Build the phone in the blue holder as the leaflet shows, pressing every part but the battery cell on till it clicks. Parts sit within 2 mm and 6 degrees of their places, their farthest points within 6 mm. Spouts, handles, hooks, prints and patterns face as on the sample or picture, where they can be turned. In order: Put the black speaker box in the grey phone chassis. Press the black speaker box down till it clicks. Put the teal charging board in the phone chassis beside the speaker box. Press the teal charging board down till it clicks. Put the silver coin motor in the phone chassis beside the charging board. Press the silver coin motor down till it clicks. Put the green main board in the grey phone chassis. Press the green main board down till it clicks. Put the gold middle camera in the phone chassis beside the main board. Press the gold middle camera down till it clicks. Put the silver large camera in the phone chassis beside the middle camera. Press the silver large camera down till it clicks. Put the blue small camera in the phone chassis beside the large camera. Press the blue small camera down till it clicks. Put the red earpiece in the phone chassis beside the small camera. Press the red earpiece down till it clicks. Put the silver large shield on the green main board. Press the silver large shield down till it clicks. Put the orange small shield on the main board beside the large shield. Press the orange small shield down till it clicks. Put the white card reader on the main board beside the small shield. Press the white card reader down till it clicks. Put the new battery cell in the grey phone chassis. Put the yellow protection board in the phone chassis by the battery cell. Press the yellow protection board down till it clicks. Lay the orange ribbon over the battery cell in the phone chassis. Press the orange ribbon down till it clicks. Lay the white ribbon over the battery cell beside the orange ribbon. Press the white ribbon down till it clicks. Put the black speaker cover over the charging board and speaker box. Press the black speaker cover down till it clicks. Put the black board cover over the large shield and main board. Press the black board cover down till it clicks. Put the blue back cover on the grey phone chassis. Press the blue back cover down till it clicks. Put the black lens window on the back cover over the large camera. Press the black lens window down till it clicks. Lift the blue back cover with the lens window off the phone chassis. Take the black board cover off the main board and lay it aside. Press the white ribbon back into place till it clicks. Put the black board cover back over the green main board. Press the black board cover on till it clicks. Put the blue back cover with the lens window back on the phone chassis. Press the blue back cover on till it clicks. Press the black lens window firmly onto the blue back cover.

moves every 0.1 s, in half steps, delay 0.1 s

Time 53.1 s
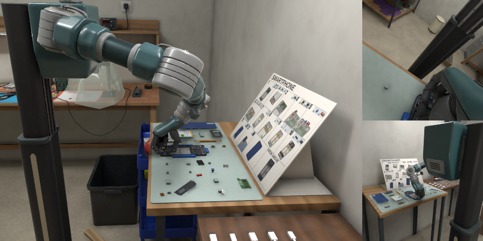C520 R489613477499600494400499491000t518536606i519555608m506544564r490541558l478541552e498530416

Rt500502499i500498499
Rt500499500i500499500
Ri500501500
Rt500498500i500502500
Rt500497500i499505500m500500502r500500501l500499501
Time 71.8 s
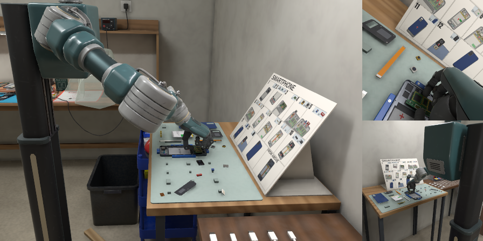C520 R518611483501600504600499508013t518527607i518566608m507545564r490542557l478542552e483544398

R500506500
R500508500504500501500
R498506502
R498502502500500500500
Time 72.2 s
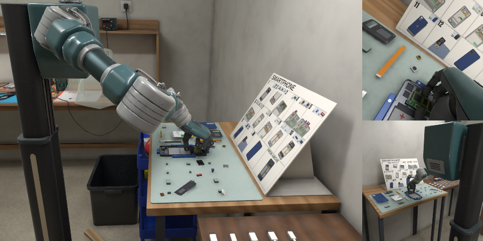C520 R518613483500600507600499509013t518527607i518566608m507545564r490542557l478542552e482544398

R498500502
hold
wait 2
Rt499502499i500498499
Rt501500500i500499500
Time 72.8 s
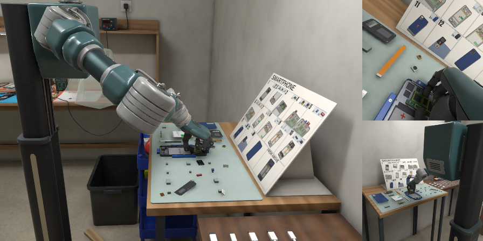C520 R518613483500600506600499508013t518527607i518566608m507545564r490542557l478542552e482544398

Rt500499500i500501500
Rt500498500i500502500
Rt499497500i500503500
Ri499503500m500499504r500500502l500499501
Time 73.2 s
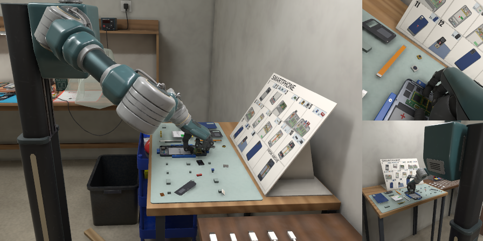C520 R518613483500600506600499508015t518526607i517567608m507545564r490542557l478542552e482544398

Ri500502500
Rl500500502
Ri500501500r500499502l500500502
hold
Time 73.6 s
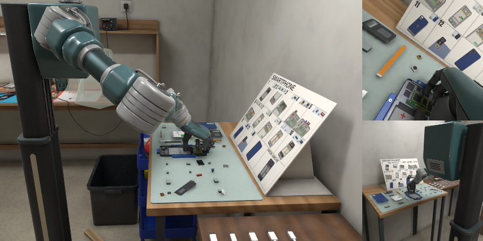C520 R518613483500600506600499508018t517524607i517569608m507543568r490542559l478541553e482544398

hold
R498484502t499495500i499506500m500500502r500500502l500500501
R496468501t498489503i498513502m500500504l500500502
R489468502501500504500t498487507i498514507m500500504r500500504
R480482500504500511500i499508506m500500504r500499503
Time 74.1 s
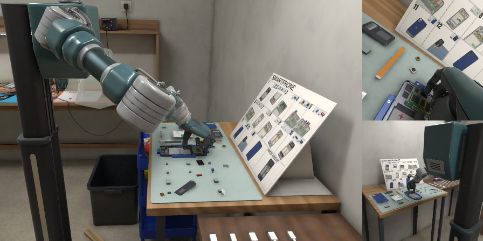C520 R518610483500600507600499509026t516519607i516575609m507543570r490541562l478541555e483543397

R471492501505500515500r500499503l501499503e496486487
R465496500507502518500i500499501e495486485
R467498500505502515500
R473500501506500513500
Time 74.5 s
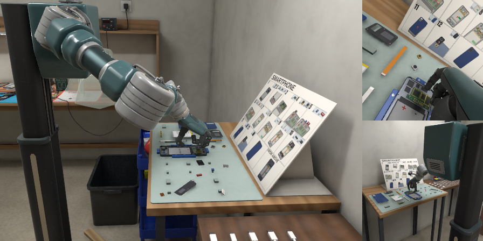C520 R512607483491599510599508508039t515510614i515584615m507543574r491540565l479540558e482541395

Rl500499501
R494500501
hold
hold
R500508502
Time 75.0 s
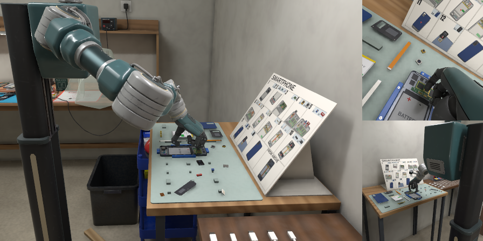C520 R509608483485598513599514508039t515510614i515583615m507543574r491540566l479539560e481540394

R500514502498502500500
R500520502
R500522500500502502500
R498524500499500504500
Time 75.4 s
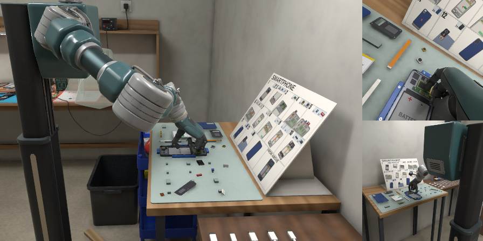C520 R510610483486598512599513507038t515510614i515582614m507543574r491540566l479539560e481542394

R496528499499500508500
R494528501i500504503
Ri499506504
R488522500i499508505
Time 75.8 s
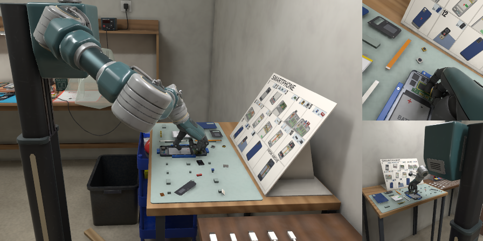C520 R511611483485598513599514507036t515510614i516578611m507543574r491540566l479539560e481542395

Ri499510505
Ri499511506
R488510500t501507493i500498497
R490486500t502512493i501492496
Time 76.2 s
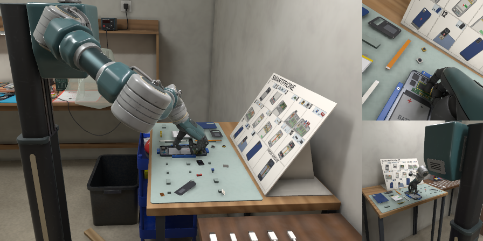C520 R510611483486598513599514507036t515510613i516579612m507543574r491540566l479539560e481542395

R501472504497504506500t501512494i501490496
R522468512498514498500t501510498i499504502e520486514
R550482526495530493500t501509499
R585494538492548488500i499508502
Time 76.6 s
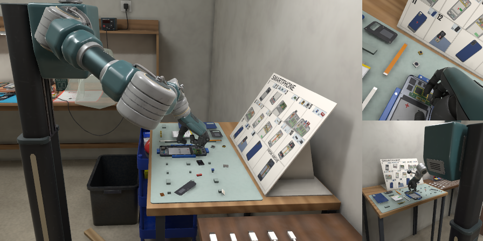C520 R513607484485598512599515501021t517524607i516576610m507543574r491540566l479539560e483541396

R609498549489560484500t501505500
R617502552485566483500t500499500i500498500e554524628
R599510547484558485500t500502498i502489497m500500498r500501498l500501498e542518624
R573524534488542488500t500498500i501496496m500500501r499500500l501500500e525518598
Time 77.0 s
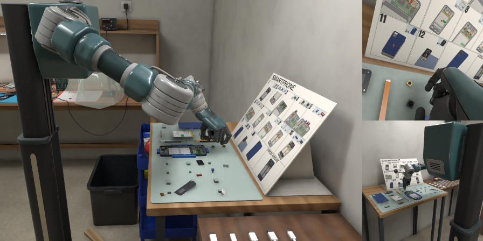C520 R535607493499600507592503460018t518529606i515579611m507543574r491540566l479539560e493546416

R539530517493524493500i501494497m500500501e507518560
R515520505497512495500i501494499l500500501
Ri501490500
R498500502t500501500i501495500
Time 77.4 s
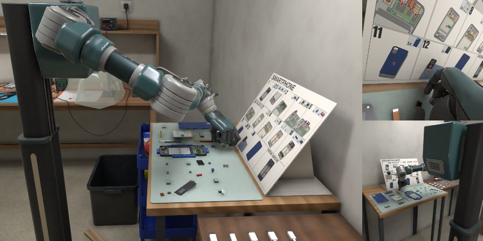C520 R543611496505600503584498446014t518528606i517569608m507543574r490540566l479539560e496548430

Rt500502500i501495500
Ri500497500
Rt500502500
Rt500503498i501495498m500500499l501500499
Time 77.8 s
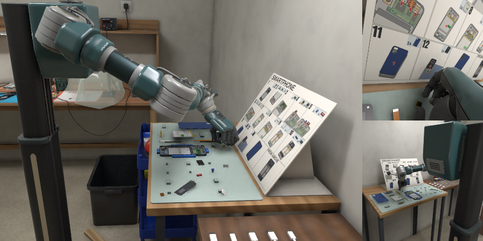C520 R543611496505600503584497446009t518530607i518563608m507543574r490540566l478539560e496549430

Rt500500499i500499500m499500500l501500500
Rt500504498i501495498m500500499l501500499
Rt500500501i499502501m500500501l500500501
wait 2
R498506502500498500500i500501500
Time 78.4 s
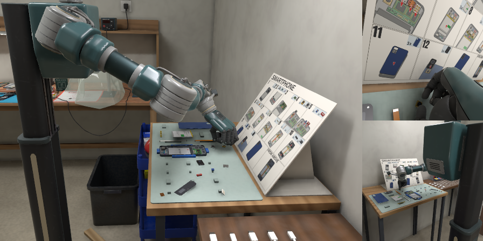C520 R543611496505600503584497446006t518532606i518561608m506543575r490540566l478539560e496549430

R498510502500496500500l501500500
R498512502
R498508502
hold
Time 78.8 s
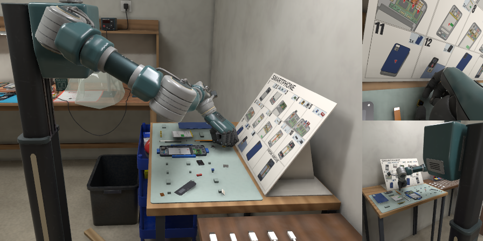C520 R543613496505600503585498448007t518532606i518562608m506543575r490540566l479539560e495549430

hold
R498500502
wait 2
Rt500505500i500495500
hold
Ri501495500
